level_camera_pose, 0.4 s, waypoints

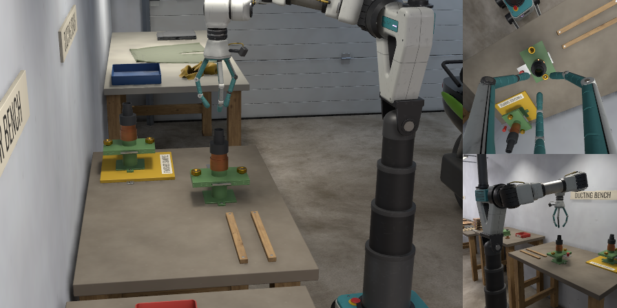R -42 583 2101, 0 100 -1, -76 -1 -66, 51, tips 0 -32 200, 28 16 200, -28 15 199. Camera 1707, 0 33 94, 100 0 0
R489646775500600499424499434051t500500500i500500500m500500500

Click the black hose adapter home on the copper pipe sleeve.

R489640775500600499424499435050
